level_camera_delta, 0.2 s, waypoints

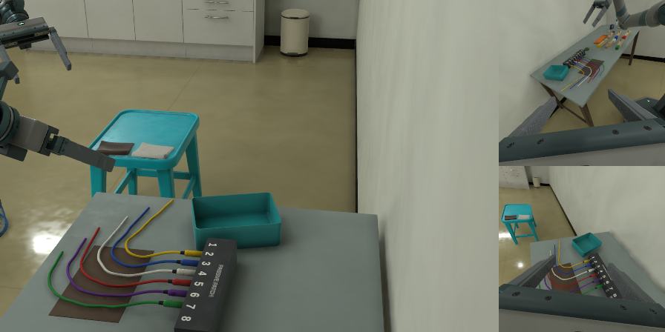R -301 495 1023, 50 61 62, 80 -6 -59, 128. L -543 524 1595, 50 54 -68, -83 9 -55, 128. Camera 830, 0 45 89, 100 -1 0

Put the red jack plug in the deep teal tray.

R510517511502505510500 L500500500500500500500
